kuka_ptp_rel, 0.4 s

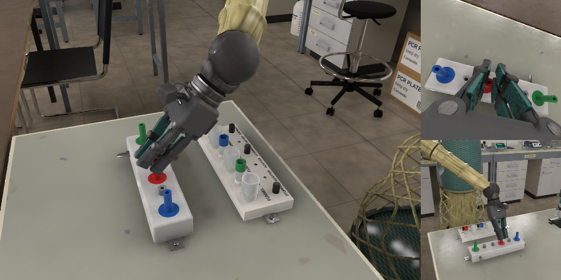R joints 110 5 54 89 65 45 89, 889 175 94, 64 15 -75, 23 -97 1, 12. Torso joints 545. Camera 843 707 497, -9 -82 -57, -99 11 1

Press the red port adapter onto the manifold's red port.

PTP_REL {A1 -1.14, A2 -0.35, A3 -0.42, A4 -0.88, A5 -0.84, A6 -0.45, A7 0.33}
GRIP(0.0)
